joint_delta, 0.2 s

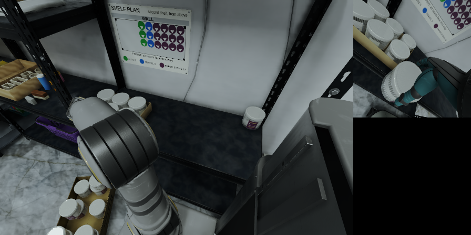R joints 27 0 0 120 -42 55 92, 343 -248 675, -2 2 -100, -10 -99 -2, 81, tips 13 -10 103, 18 92 102, 4 90 105. Torso joints 207. Base. Head -69 45. Camera -32 82 1182, 25 -66 -71, -94 -35 0

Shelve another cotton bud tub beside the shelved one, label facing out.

R565465429470529520401493t499511502i499493502m501488501 E500500
